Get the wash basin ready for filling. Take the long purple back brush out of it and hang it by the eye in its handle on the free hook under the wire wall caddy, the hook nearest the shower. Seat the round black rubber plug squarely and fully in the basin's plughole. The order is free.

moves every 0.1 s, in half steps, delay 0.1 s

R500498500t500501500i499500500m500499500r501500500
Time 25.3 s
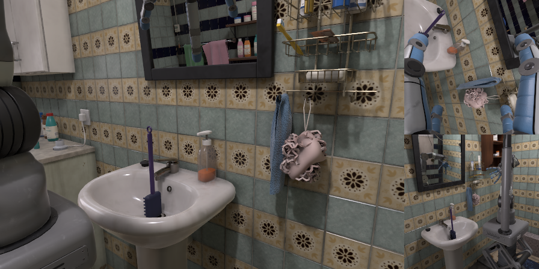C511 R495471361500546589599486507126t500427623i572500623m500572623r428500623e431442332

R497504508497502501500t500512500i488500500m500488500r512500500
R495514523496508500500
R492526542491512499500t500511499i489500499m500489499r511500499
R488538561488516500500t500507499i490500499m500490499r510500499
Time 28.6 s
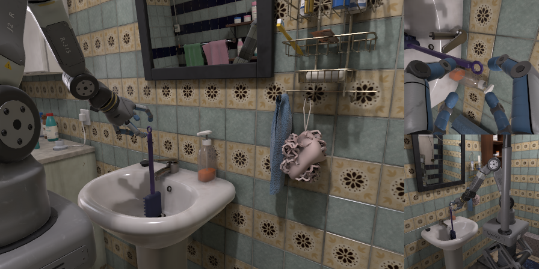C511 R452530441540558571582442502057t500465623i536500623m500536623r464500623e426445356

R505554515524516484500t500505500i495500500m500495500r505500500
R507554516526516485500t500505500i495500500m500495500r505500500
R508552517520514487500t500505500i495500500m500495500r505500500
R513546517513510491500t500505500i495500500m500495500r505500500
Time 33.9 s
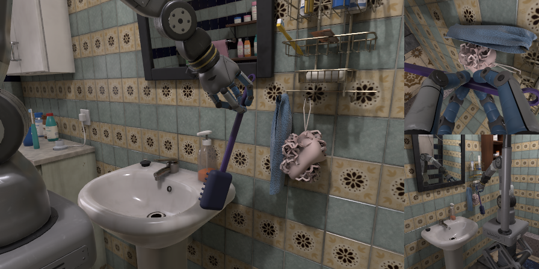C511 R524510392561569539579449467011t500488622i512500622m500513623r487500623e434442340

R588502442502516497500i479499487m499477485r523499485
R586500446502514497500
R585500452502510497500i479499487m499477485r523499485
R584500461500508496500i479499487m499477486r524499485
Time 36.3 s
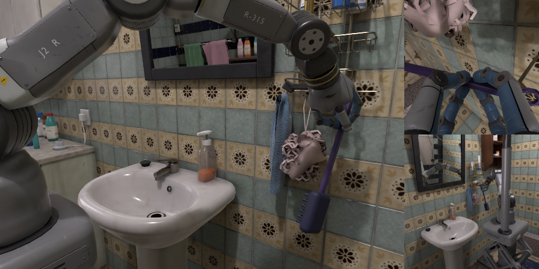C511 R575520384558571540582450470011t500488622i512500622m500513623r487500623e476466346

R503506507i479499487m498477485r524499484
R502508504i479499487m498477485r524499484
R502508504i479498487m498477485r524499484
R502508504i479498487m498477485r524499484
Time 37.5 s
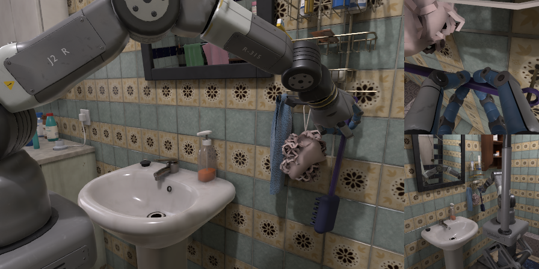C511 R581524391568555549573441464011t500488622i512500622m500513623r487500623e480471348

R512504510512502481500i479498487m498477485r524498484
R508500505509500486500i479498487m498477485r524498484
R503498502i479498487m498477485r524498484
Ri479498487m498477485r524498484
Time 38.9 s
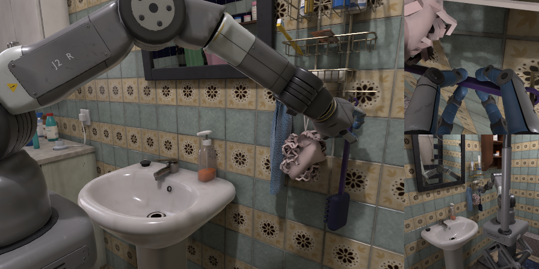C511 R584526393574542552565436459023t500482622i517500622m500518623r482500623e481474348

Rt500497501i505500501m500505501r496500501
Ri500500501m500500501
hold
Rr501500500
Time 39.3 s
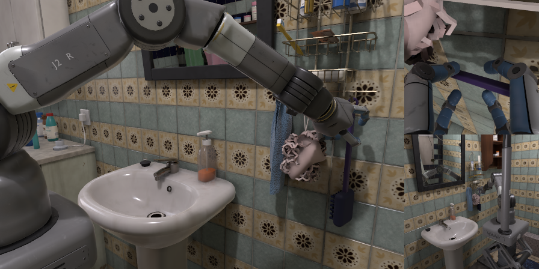C511 R584526393574542552565436459044t500472623i529500623m500529623r471500623e481474348

hold
R486496489498502503500
R469496478496504510500
R452494467493508515500
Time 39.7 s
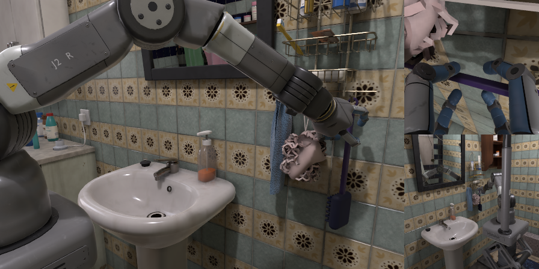C511 R583526393574544551565436459043t500472623i528500623m500528623r472500623e480472348

R435496461489510517500
R421500467491510522500
R412502475493510526500
R404502484493512526500
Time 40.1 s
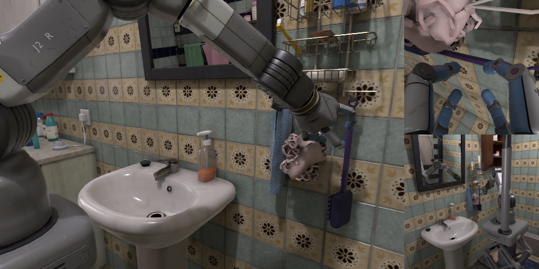C511 R572525386572554544570441459043t500472623i528500623m500528623r472500623e471461346

R400502489493514526500
R405500497495514523500
R411496506498512518500
R415494519499510513500
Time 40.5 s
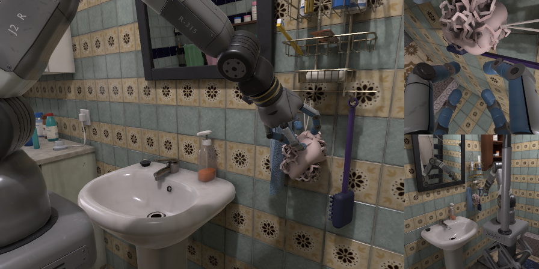C511 R549526383563570534576454453043t500472623i528500623m500528623r472500623e458451345

R416494539501504510500
R417494557505498508500
R419494565506494509500
R422496567506490509500
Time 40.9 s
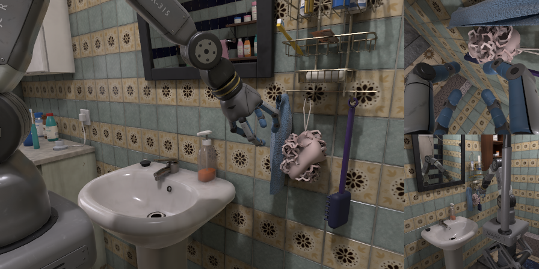C511 R531525391559574533577460450043t500472623i528500623m500528623r472500623e446446346

R423498570506486506500
R420500570506484506500
R420500570506484509500
R420502570506482509500
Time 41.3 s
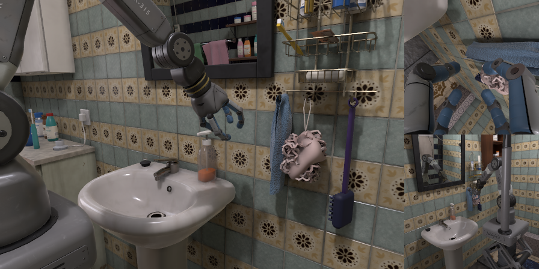C511 R513525406552575541584466457043t500472623i528500623m500528623r472500623e440444347

R420504570506482509500
R422506571506484509500
R425510574504484509500
R427512575504484509500
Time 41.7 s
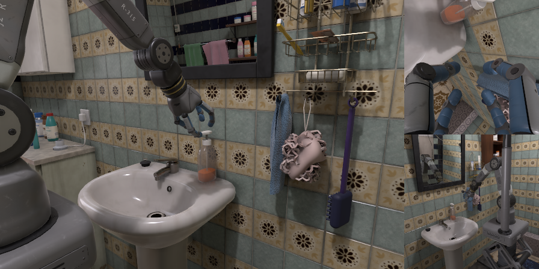C511 R496527422541576550590473466043t500472623i528500623m500528623r472500623e437444350

R429512576506486509500
R430516577506486509500
R432518578505486510500
R434522579505488510500
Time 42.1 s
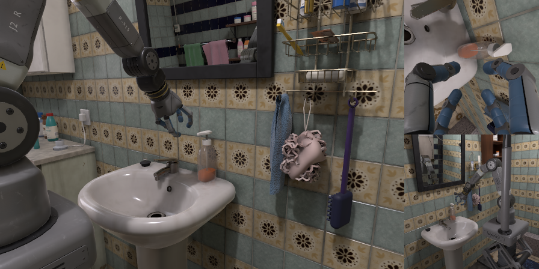C511 R480530438531577556595480476043t500472623i528500623m500528623r472500623e437446357

R437526578505490508500
R435528577505490508500
R434530574504492509500
R435534573504492509500
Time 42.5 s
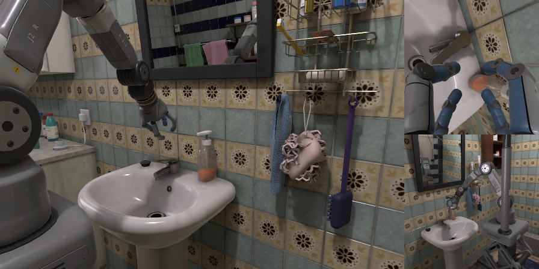C511 R466536456521577560598487483043t500472623i528500623m500528623r472500623e436452369

R436538571505492508500
R437540569505492508500
R439544568505494508500
R446550567506496506500
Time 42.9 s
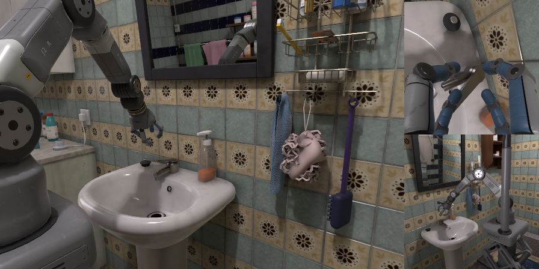C511 R451545472512577562599493489043t500472623i528500623m500528623r472500623e434461382

R454556570506496506500
R464560569506498506500
R474558559505500503500
R481550545505500503500
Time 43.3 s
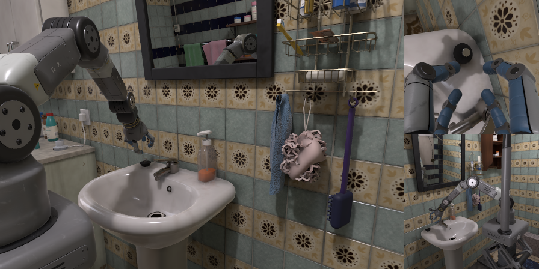C511 R441558488507576565600498491043t500472623i528500623m500528623r472500623e431476394

R489536529
R495522516
hold
R501500498502500501500
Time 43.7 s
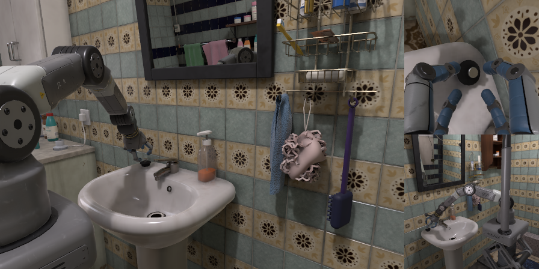C511 R437566495506575566600500491043t500472623i528500623m500528623r472500623e430488400

R501496498
hold
Rr508500502
Rr514500497
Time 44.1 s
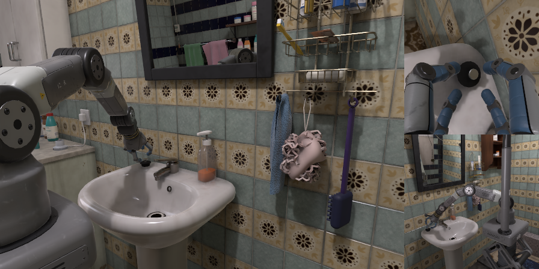C511 R437567496506574566600500491043t500472623i528500623m500528623r472500623e430489400

Rr518500493
Rr518500492
Rr517500491
Rr516500489
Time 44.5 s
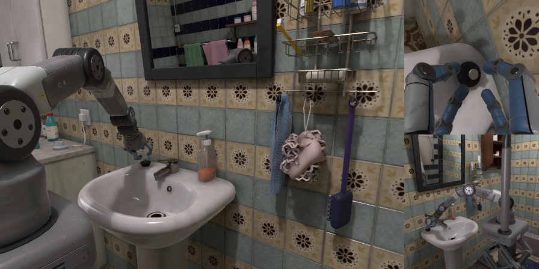C511 R437567496506574567600500491043t500472623i528500623m500528623r488500619e430489400

Rr515500489
Rr514500488
Rr512500487
Rr511500486
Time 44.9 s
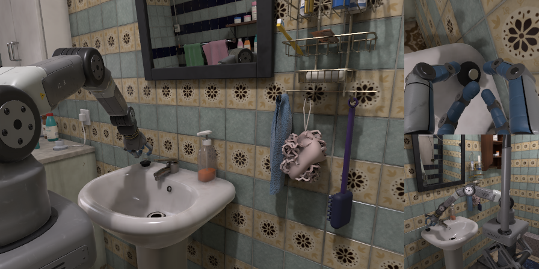C511 R437567496506574567600500491043t500472623i528500623m500528623r506500607e430489400

Rr509500487
Rr506500489
Rr503500491
R502500501r501500493
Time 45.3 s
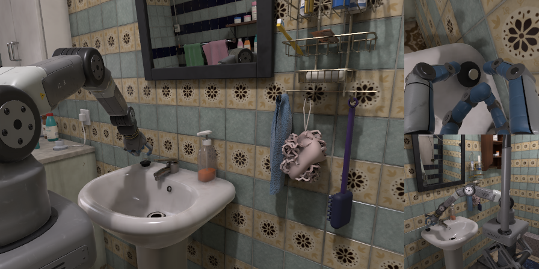C511 R437567496506574567600500491043t500472623i528500623m500528623r516500594e430489400

R508508510r500500493
R512516515r500500494
R512522515r499500494
R510522511r499500495
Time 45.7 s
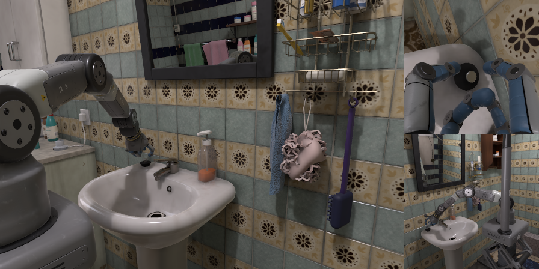C511 R439569498506575566600500491043t500472623i528500623m500528623r518500584e430493401

R504518505
R502512501
hold
hold
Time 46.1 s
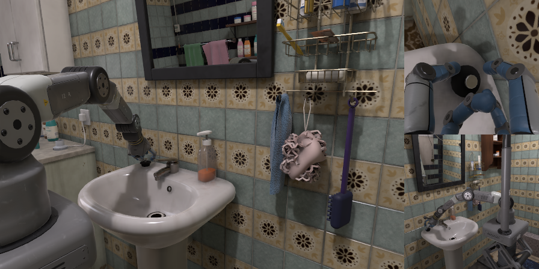C511 R440574501506574566600500491043t500472623i528500623m500528623r517500579e431499402

R499496497
hold
Rt500515500m500492501
hold
Rm500492501
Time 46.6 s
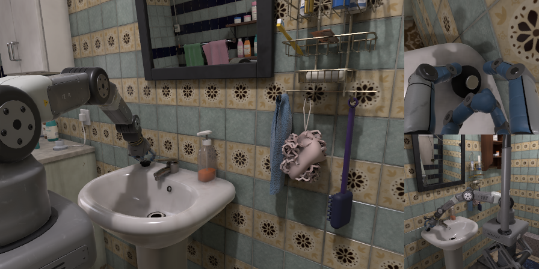C511 R440574501506574567600500491034t500478624i528500623m500526624r517500579e431499402

Rm500489499
Rm500490499
hold
Rm500495499
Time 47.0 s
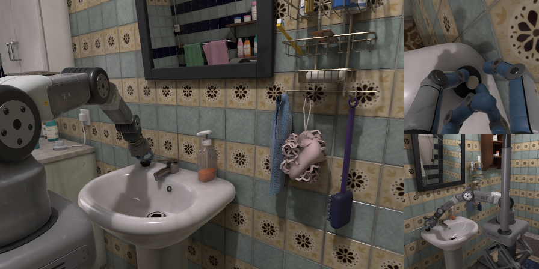C511 R440574501506574567600500491016t500486623i528500623m500516624r517500579e431499402

Rm500493497
Rt500502499m500491496
Rt500502498m500489495
Rt500504497m500489495
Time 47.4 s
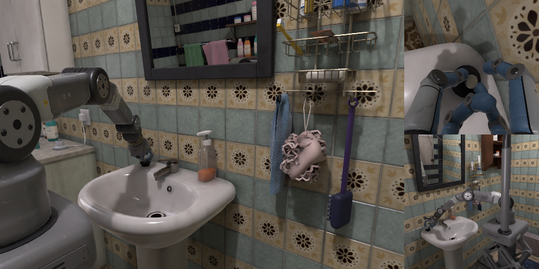C511 R440574500506574567600500491014t500485624i528500623m500512623r517500579e431499402

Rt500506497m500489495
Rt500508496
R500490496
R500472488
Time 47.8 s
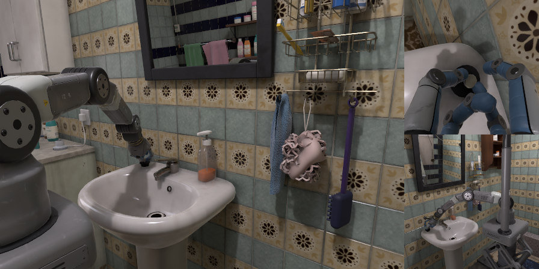C511 R440574500506574566600500491012t500485623i528500623m500510623r517500579e431499402

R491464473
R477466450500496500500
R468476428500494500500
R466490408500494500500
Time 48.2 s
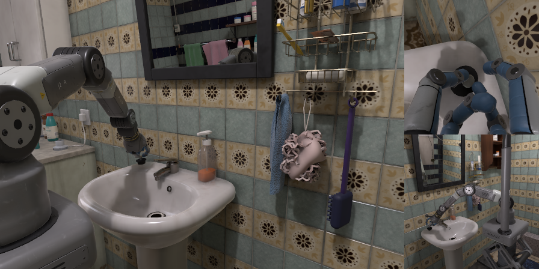C511 R436568493505574567600500493004t500489621i528500623m500506621r517500579e430488400

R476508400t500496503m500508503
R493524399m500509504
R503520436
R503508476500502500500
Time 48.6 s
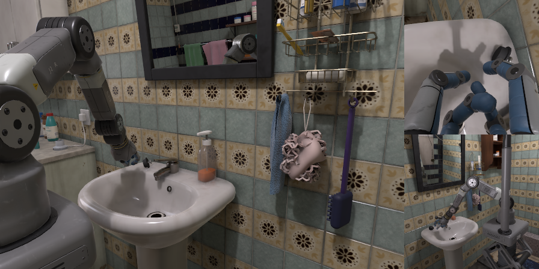C511 R433570472504574567600500494008t500488623i528500623m500509622r517500579e428474393

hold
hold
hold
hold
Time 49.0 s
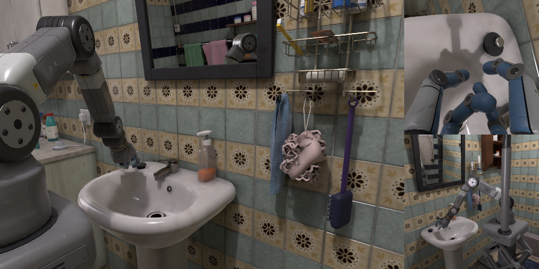C511 R433571471504574567600500494011t500487623i528500623m500512623r517500579e428474393

Rt500484500m500508499
hold
Rm500508499
Rm500511500
Rm500512501
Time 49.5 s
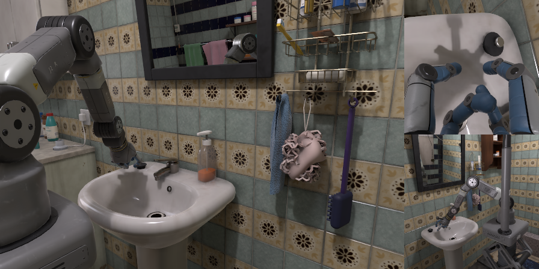C511 R433571471504574567600500494032t500472624i528500623m500518622r517500579e428474393

Rt500499500
hold
hold
hold
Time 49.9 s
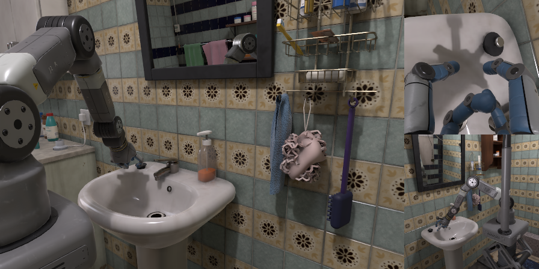C511 R433571471504574567600500494045t500470623i528500623m500529623r517500579e428474393

R502492508497500501500
R502486523494500501500
R505480536491500499500
R506476546490500501500
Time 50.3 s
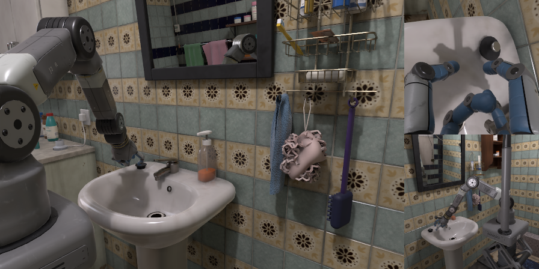C511 R433570475504576565600500494046t500470623i528500623m500530623r517500579e428474393

R506478551494502501500
R506484546
R504490535503502499500
R504494524
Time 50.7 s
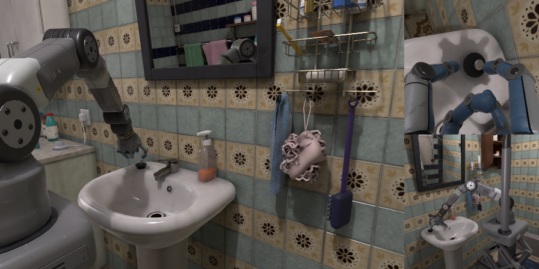C511 R434566486504579562600500493046t500470623i528500623m500530623r517500579e429479396

R501496510503500499500
R502496501
hold
hold
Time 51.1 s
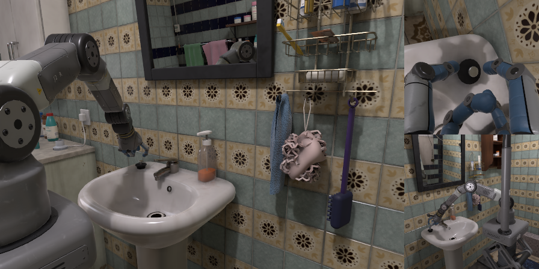C511 R435566488505578563600500492046t500470623i528500623m500530623r517500579e429481397

R505508508
R509518515
R510524518
R509524515
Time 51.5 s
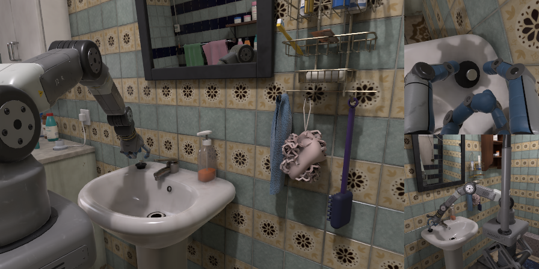C511 R436569491505578563600500492046t500470623i528500623m500530623r517500579e429485398

R506522509
R502518504
hold
R501500498
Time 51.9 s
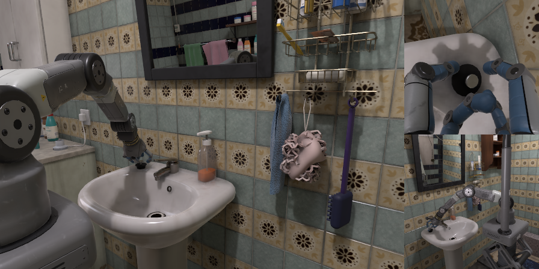C511 R437574493505578563600500492046t500470623i528500623m500530623r517500579e430491401

hold
hold
Rt500510500m500490500
R499496497t500516500m500492502
Rm500492501
